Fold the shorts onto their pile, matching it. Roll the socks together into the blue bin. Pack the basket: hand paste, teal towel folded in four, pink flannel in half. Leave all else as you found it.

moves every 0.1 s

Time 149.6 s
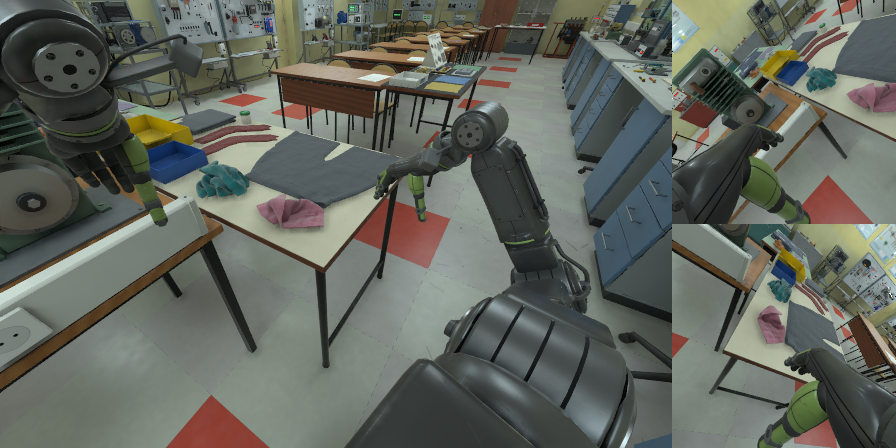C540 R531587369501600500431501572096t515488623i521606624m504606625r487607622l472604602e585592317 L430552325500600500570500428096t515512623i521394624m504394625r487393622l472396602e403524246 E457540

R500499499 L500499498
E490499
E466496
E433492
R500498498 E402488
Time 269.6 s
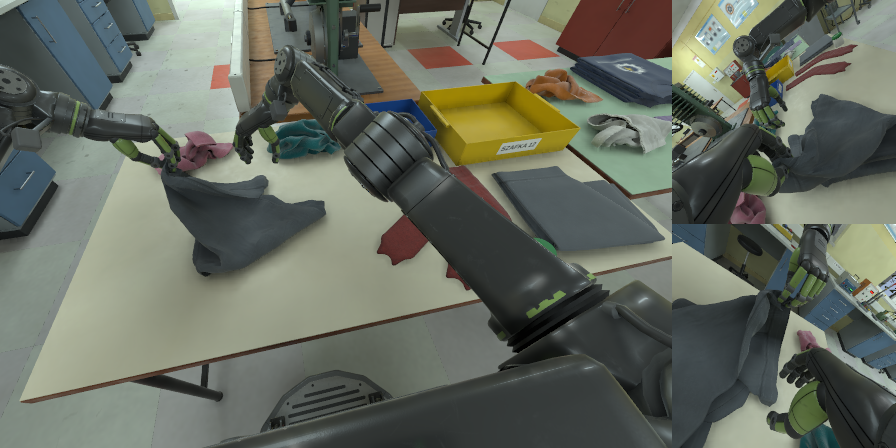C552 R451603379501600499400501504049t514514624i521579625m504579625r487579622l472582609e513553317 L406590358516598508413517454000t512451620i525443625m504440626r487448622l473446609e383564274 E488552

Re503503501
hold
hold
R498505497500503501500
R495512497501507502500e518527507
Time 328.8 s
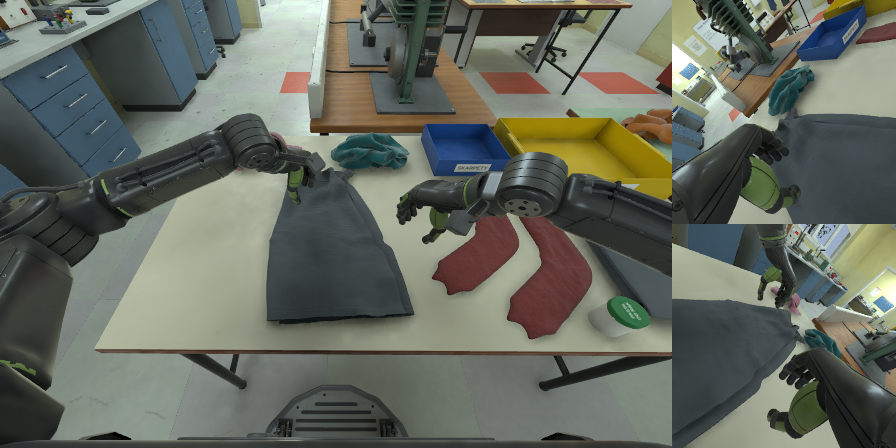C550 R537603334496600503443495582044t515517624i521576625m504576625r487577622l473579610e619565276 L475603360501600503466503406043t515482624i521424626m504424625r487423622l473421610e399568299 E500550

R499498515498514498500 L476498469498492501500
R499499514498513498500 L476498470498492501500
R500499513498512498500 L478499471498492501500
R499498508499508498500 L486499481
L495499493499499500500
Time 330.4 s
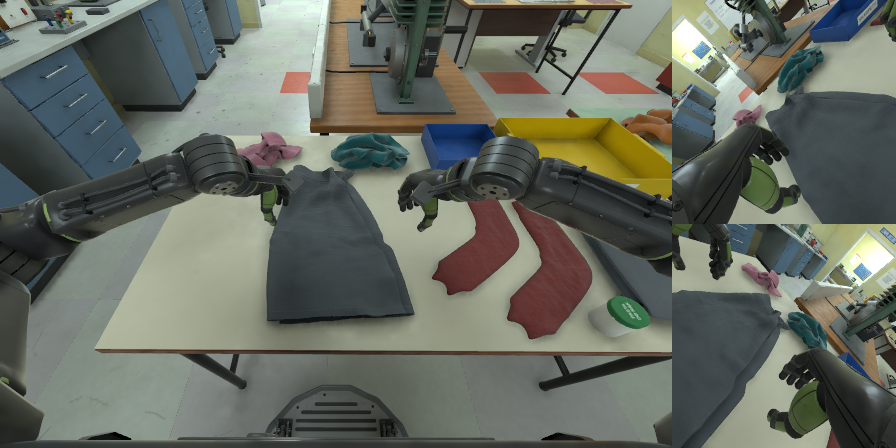C550 R537603342500600500463500593044t515517624i521576625m504576625r487577622l473579610e614566284 L464603346500600500479500402044t515483624i521424626m504424625r487423622l473421610e389568292 E500550

R483506508499503500500 L495506500501497500500
R479510511499505500500 L494510500501496500500
R480512511500505500500 L494511500500495500500
R482514510500505500500 L495513500500495500500
R484515509500505500500 L496514500501495499500e499505497
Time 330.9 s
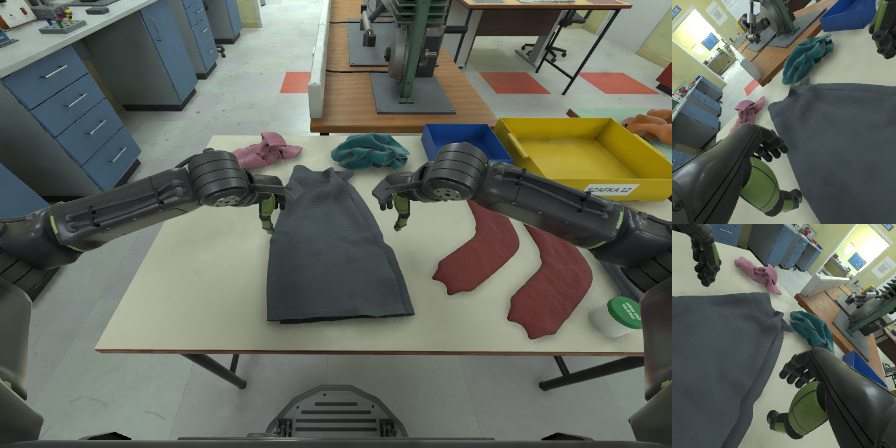C550 R526610347500600499471501596048t515515624i521578625m504578625r487579622l473581610e604570292 L462610347500600501488501401055t515488624i521418626m504418626r487417622l473415609e389570290 E500550

R486517507500505500500 L497516499501495500500e498505497
R488518506500505500500 L497517499501496500500
R492519504500504500500 L499518499500497500500
R494520502500503500500 L499519499
R496520501501502500500e495508501 L500519499
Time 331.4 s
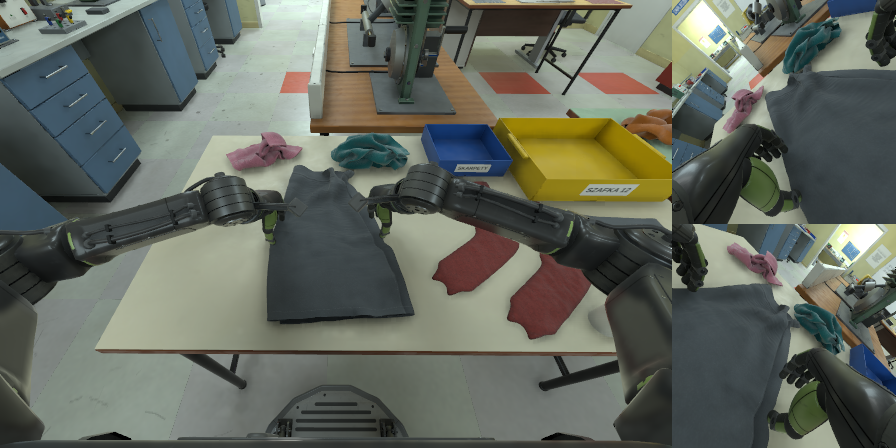C550 R521621350500600498478502598048t515515624i521578625m504578625r487579622l473581610e598576296 L461620347500600501494501400055t515488624i521418626m504418626r487417622l473415609e389574288 E500550

R498518500 L500517499
R500511500 L500510499
L500503499
hold
Lm500498500
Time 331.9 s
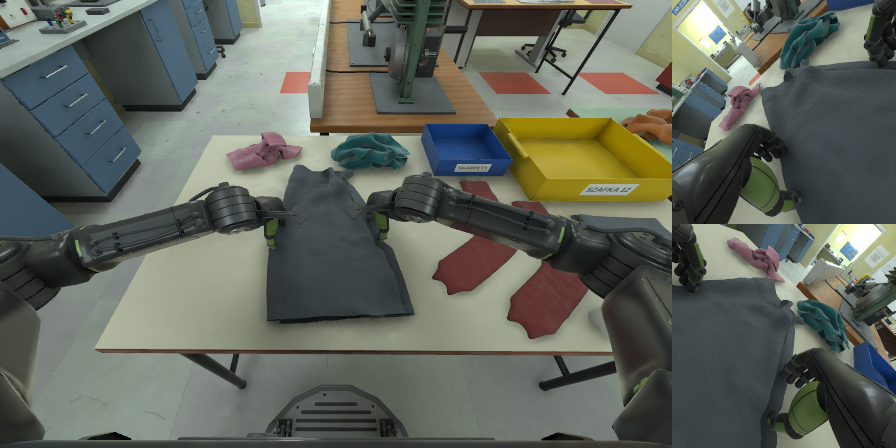C550 R521625350500600499478501598048t515515624i521578625m504578625r487579622l473581610e597578296 L461624347500600501494501400055t515488624i521418626m504419625r487417622l473415609e389577288 E500550

Lm500498500
hold
R500500499 L500499499
R500501499 L500501499
R500502499 L500502499
R500502499 L500502499
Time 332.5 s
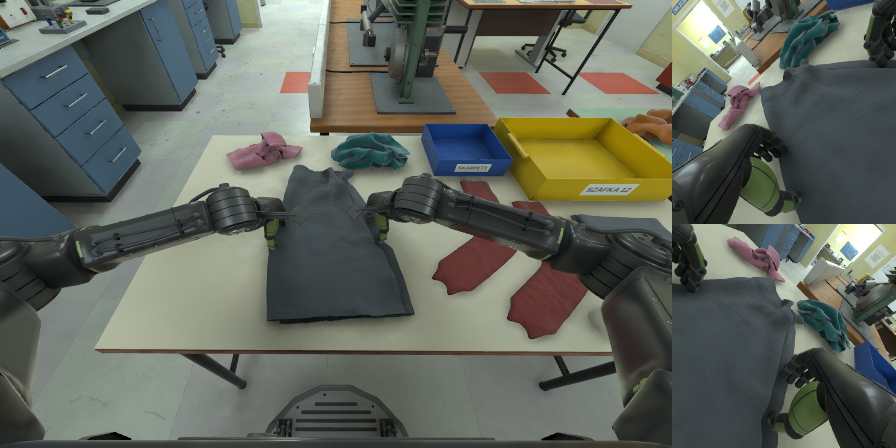C550 R521626350500600499478501598048t515515624i521578625m504578625r487579622l473581610e597578296 L461624347500600501493501400056t515489624i521418626m504417625r487417622l473415609e389577288 E500550

R500503499 L500502499
R500503499 L500503499
R500502499
R500503499 Li500499500
hold
